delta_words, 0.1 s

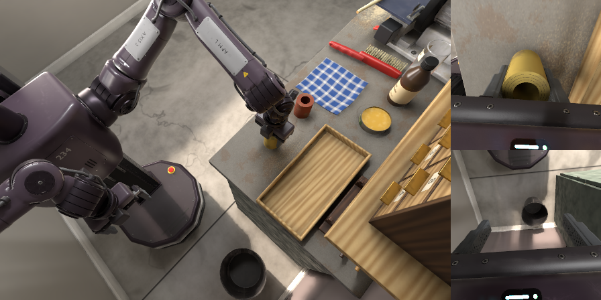R -332 642 102, 0 100 0, 70 0 71, 110. L 73 737 353, 0 100 0, 71 0 -70, 51. Camera 778, -10 91 39, 99 11 0

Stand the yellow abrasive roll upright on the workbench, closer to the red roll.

R right 0 tipaway 0 L right 4 up 1 away 4 tipaway 0 close 10
